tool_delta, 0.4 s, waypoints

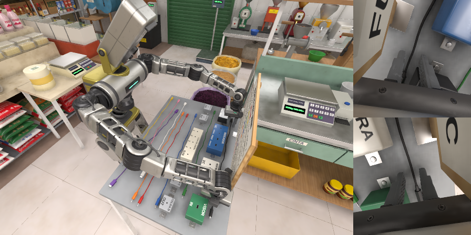R 167 727 261, 7 99 8, 91 -2 -41, 26. L 347 728 708, -3 99 -13, -97 0 24, 26. Base. Camera 747, 1 69 73, 100 -1 0

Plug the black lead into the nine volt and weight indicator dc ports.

R500500504501501499499 L499500504500500500500 B499500500
